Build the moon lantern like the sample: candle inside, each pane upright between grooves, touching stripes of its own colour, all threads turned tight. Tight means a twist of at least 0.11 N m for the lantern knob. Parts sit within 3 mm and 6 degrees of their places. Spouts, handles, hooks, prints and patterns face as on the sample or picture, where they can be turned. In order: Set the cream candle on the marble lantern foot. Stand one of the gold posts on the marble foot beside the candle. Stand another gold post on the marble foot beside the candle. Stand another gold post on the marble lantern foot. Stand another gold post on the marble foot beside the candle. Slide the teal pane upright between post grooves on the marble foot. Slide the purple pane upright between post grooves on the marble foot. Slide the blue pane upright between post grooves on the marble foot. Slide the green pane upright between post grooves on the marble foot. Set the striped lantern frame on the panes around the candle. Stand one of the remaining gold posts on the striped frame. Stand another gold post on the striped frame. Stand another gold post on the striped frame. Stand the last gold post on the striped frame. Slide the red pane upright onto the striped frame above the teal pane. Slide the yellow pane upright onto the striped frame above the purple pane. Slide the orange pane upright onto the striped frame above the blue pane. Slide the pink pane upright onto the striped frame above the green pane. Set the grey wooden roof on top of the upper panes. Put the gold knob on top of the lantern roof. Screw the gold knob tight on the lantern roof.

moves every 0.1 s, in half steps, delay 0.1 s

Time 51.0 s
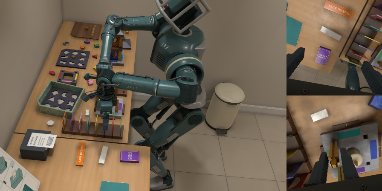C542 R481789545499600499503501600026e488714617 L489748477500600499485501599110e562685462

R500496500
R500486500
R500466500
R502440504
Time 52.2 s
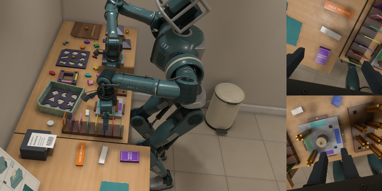C542 R491766569499600499503502600026e486698644 L489748477500600500485500599110e562685462

R531538574
R521574549
R512592526
R505588510
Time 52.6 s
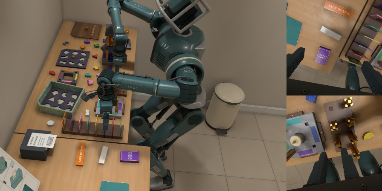C542 R498773585499600499503501600026e487700658 L489748477500600500485500599110e562685462

R500570503
R498548499e494520492
R498530499
R500514500
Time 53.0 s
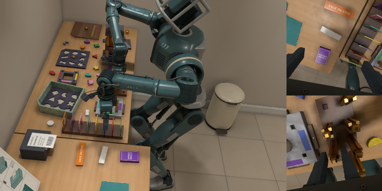C542 R498788586500600499503501600026e485708656 L489748477500600499485501599110e562685462

hold
hold
R500498500500500500474
hold
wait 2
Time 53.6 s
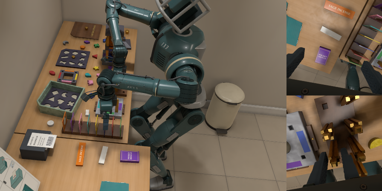C542 R499790586500600499503501600026e485709656 L489748477500600499485501599110e562685462

hold
hold
hold
hold
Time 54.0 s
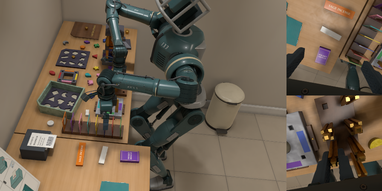C542 R499790586500600499503501600015e485709656 L489748477500600499485501599110e562685462

R500496500
R500484500
R500470497
R501452493
R503450481
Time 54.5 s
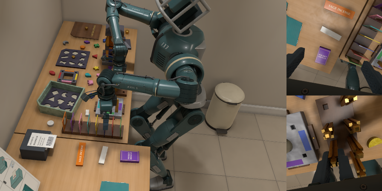C542 R498787586499600499503501600015e485707656 L489748477500600499485501599110e562685462

R507468458
R511494435
R514512420
R514516420500500500500
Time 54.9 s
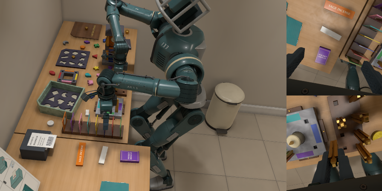C542 R500780577500600499503501600015e485704649 L489748477500600499485501599110e562685462

R511514438
R506508463
hold
hold
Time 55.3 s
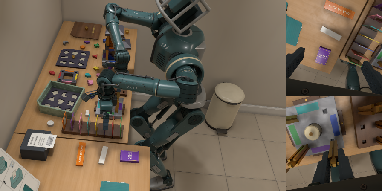C542 R502783564500600500503500600015e485707635 L489748477500600499485501599110e562685462

hold
R500500500
hold
R500506500
R501514498e501500493
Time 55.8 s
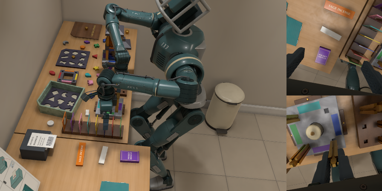C542 R502783564500600499503501600015e485707634 L489748477500600499485501599110e562685462

R501520498
R501522498
R500522500
R500518500
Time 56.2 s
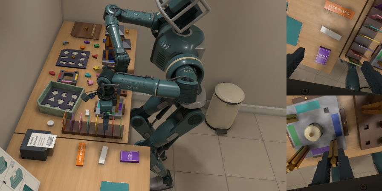C542 R502787563500600499503501600015e485708633 L489748477500600499485501599110e562685462

R500512500
hold
hold
R500500500
hold
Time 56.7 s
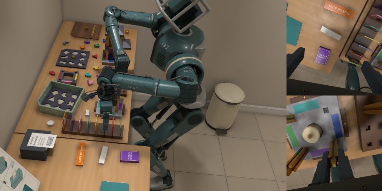C542 R502789563500600499503501600015e484709633 L489748477500600499485501599110e562685462

hold
hold
R500500500500500500511
hold
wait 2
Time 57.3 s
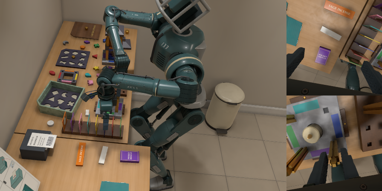C542 R502789563500600499503501600026e484709633 L489748477500600500485501599110e562685462

R500498500
R500488500
R500470500
R499444504
R492424512
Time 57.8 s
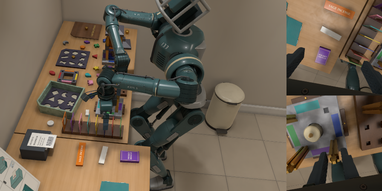C542 R502786563500600499503501600026e485708633 L489748477500600499485501599110e562685462

R477428536
R462446560
R448470579
R444494587
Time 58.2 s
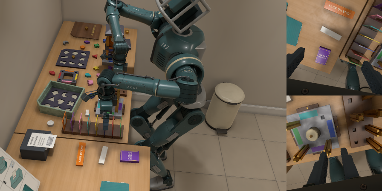C542 R498772571499600499503501600026e485701644 L489748477500600500485500599110e562685462

R454532569
R471562543
R485578521
R493574508
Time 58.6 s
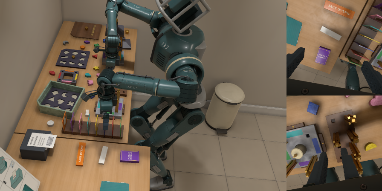C542 R488777585500600499503501600026e486704659 L489748477500600500485500599110e562685462

R499558502
R501538498
R501518498
R500504500
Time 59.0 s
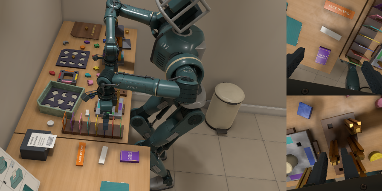C542 R487790586500600500503500600026e485711658 L489748477500600499485501599110e562685462

hold
hold
R500500500500500500474
hold
hold
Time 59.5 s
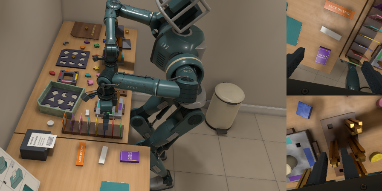C542 R487790586500600500503500600023e485712658 L489748477500600499485501599110e562685462

hold
R500496500e501490496
R500486500
R498472499
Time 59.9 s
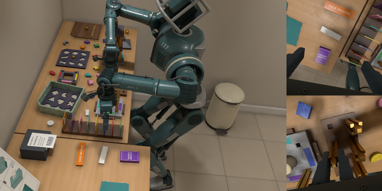C542 R487790586500600499503501600015e485711658 L489748477500600499485501599110e562685462

R500454494
R497446485
R492464464
R485488440
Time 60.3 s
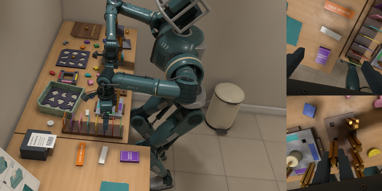C542 R487781585499600499503501600015e486706658 L489748477500600499485501599110e562685462

R481508421
R479516416
R485516434
R490510460
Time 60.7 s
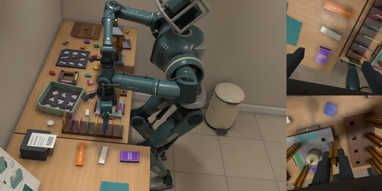C542 R483782570500600500503500600015e484708643 L489748477500600499485501599110e562685462

R494504482
hold
hold
R500502500
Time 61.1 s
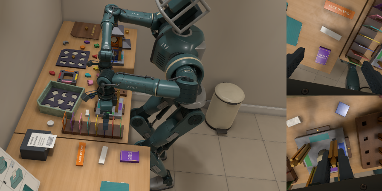C542 R482783564500600500503501600015e484710638 L489748477500600499485501599110e562685462

R500508500
R500516500
R500520500
R500522500
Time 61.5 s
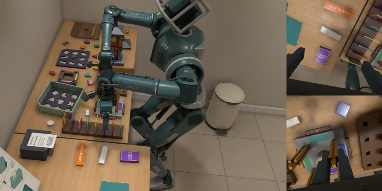C542 R482785564500600500503500600015e484711638 L489748477500600499485501599110e562685462

R500522500
R500518500
R500510500
hold
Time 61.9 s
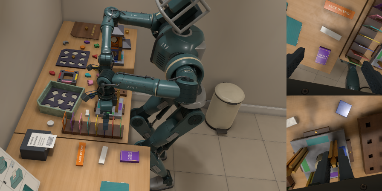C542 R482789564500600500503500600015e484713637 L489748477500600499485501599110e562685462

hold
R500500500
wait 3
R500500500500500500511
hold
hold
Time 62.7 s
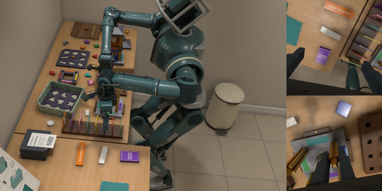C542 R482789564500600500503500600022e484713637 L489748477500600499485501599110e562685462

hold
R500496500
R500486500
R499468502
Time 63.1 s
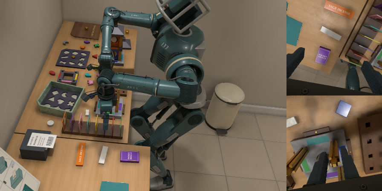C542 R482788564500600500503500600026e484713637 L489748477500600499485501599110e562685462

R500444503
R501430514500498500500
R501432535
R502444562
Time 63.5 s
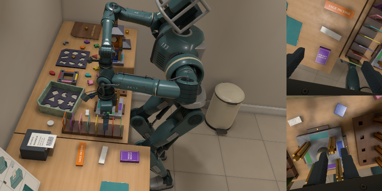C542 R482776566499600499502501600026e484707640 L489748477500600500485500599110e562685462

R503464589
R502478605
R504484612
R504484612
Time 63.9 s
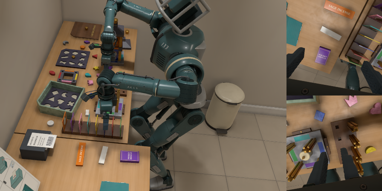C542 R482769586499600499502501600026e486702658 L489748477500600500485500599110e562685462

R504484612501500498500
R503486610e550498604
R502486605
R503488589
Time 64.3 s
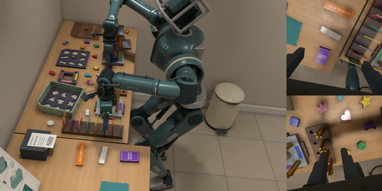C542 R483765610499600499502501600026e495702681 L489748477500600500485500599110e562685462

R503492564
R501496535
R500498513
R499500504
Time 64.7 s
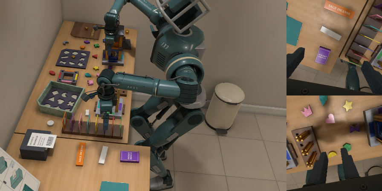C542 R484764622500600499502501600026e504704694 L489748477500600500485500599110e562685462

hold
R500500500
hold
L501500498
L504498493
L508496488500498500500
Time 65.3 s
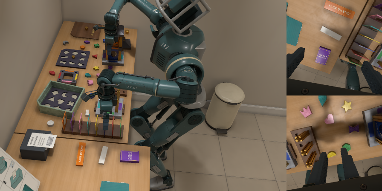C542 R484764622500600500502500600026e504704694 L489748477500600499485501599110e562685462

L512494484502496501500e517502496
L515494479502496501500e522502495
L519494474502496501500e526504494
L522494471502494501500e529506494
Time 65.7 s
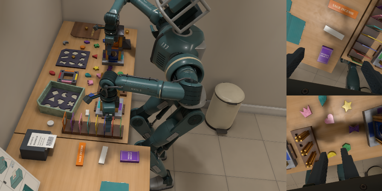C542 R484764622500600500502500600026e504704694 L492746473499600500483500598110e566686461

L525494471502494501500e533510492
L528494471503494503500e535516490
L529498469506496502500e538518490
L532500469507496501500e538522490
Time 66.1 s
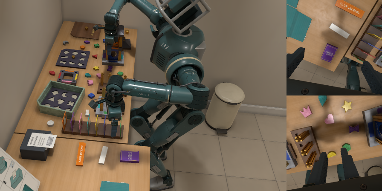C542 R484764622500600500502500600026e504704694 L498745467497600503479497598110e573688459

L532504472507496501500e538526490
L532508478509498502500e538530490
L530512484510500503500e533536489
L526514488511502502500e528540489
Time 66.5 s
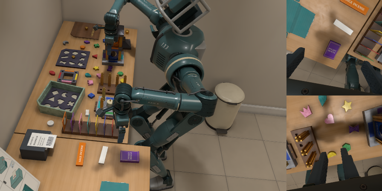C542 R484764622500600500502500600026e504704694 L505746461496599509477490597110e581694457

L522520495513504500500e522544490
L516526503514508502500e516548490
L507532511516516506500e509556489
L494538519516524509500e501562490
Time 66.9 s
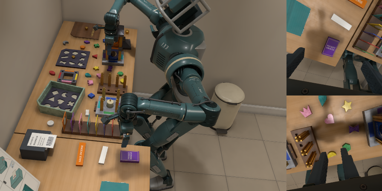C542 R484764622500600500502500600026e504704694 L509751461494598520482479596110e586704455

L484544528515532510500e488566490
L473546540515538513500
L464540551514542515500e463566494
L457536556512544513500e450562497
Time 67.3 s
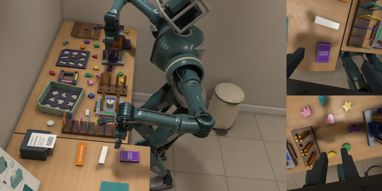C542 R484764622500600500502500600026e504704694 L504761468493594533509467594110e584718453

L454528560508546515500e443548501
L448520566504550517500e436532503
L449514569501552517500e430526508
L450506568500552516500e430518511
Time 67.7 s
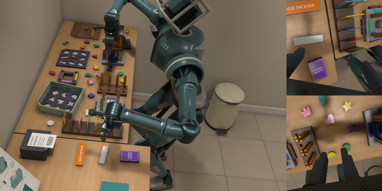C542 R484764622500600500502500600026e504704694 L494766482496592540545466583110e572728453

L452502565495550515500e431504512
L454496563493550515500e433492514
L458490561490550515500e429486518
L463486555487548515500e436478519
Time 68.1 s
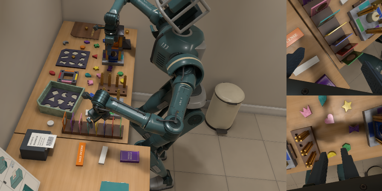C542 R484764622500600500502500600026e504704694 L484766496501593537576475560110e556730456

L465484549485544514500e441472520
L469484542485542511500e445466521
L473484535484538510500e449464522
Re500500500 L477482527482534508500e459462520
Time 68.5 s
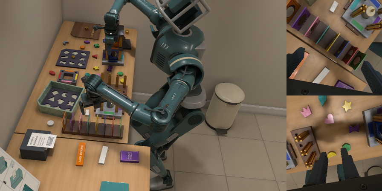C542 R484764622500600500502500600026e504704694 L476763506503597526594488533110e543724460

L479482521482532508500e463464521
L481482516482528508500e470462519
L484484513484524507500e477462517
L485484508485520505500e481468516
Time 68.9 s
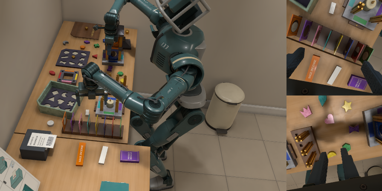C542 R484764622500600500502500600026e504704694 L472759510502599512599497512110e535716465

L488484505487518502500e480472517
L492488503489514501500e485476514
L493492502492510503500e492480509
L494494500495506503500
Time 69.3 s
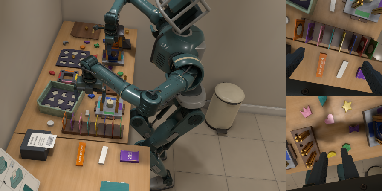C542 R484764622500600500502500600026e504704694 L470756511501600502600499500110e531710468

L497496500496504502500
hold
hold
hold
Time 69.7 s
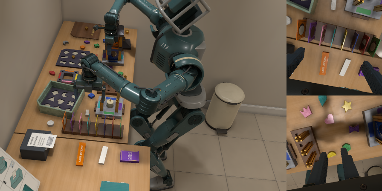C542 R484764622500600500502500600026e504704694 L469755511500600500600500497110e531708469

L502516501501500498460
L502538504500500500460
L502570504500500500460
L502590501500498500460
L502578501500498500460
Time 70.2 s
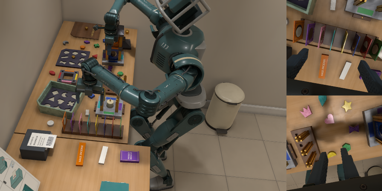C542 R484764622500600500502500600026e504704694 L469763512500600500600500497092e531711468

L502552501500500500460
L500524500500500500460
L500508500500500500460
L500500500500500500465e499492502
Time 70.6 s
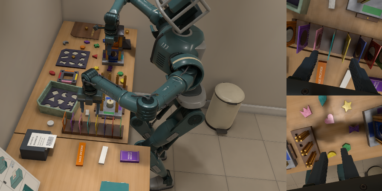C542 R484764622500600500502500600026e504704694 L470775512500600500600500498056e530717468

hold
hold
hold
L499508502
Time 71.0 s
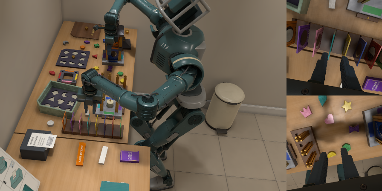C542 R484764622500600500502500600026e504704694 L470776512500600500600500498021e530716468

L497518500
L498524499
L498524499497502500500
L499526502
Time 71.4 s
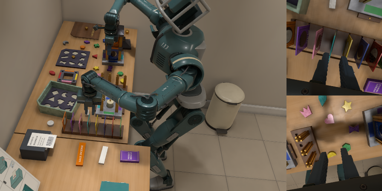C542 R484764622500600500502500600026e504704694 L469779512500600500600500498021e530717468

L499530502
L498542499
L500552500
L499546502
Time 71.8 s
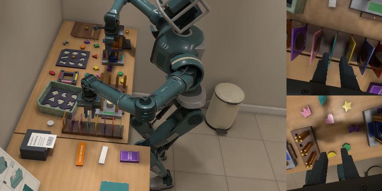C542 R484764622500600500502500600026e504704694 L469786512500600498600500497021e529720469

L500534500
L500518500
hold
hold
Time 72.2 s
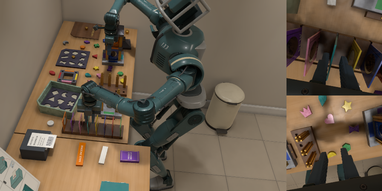C542 R484764622500600500502500600026e504704694 L469793512500600499600500497021e529723469

hold
L500498500500500500479
hold
hold
hold
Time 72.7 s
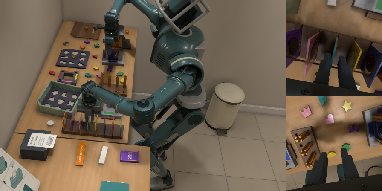C542 R484764622500600500502500600026e504704694 L469793512500600499600500497011e528723469

hold
hold
L500492500
L500478500
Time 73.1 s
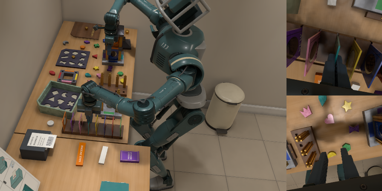C542 R484764622500600500502500600026e504704694 L469793512500600499600500497002e528723469

L502456504e503478497
Re500498500 L505432515e500466500
L513422540
L524428573
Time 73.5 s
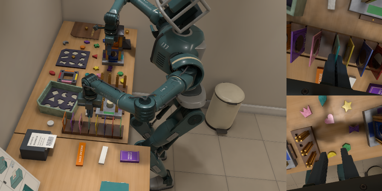C542 R484764622500600500502500600026e504704694 L470782515500600499600500497002e529719469

L530436597
L532440607
L532442607e458466546
L534442605e459464551
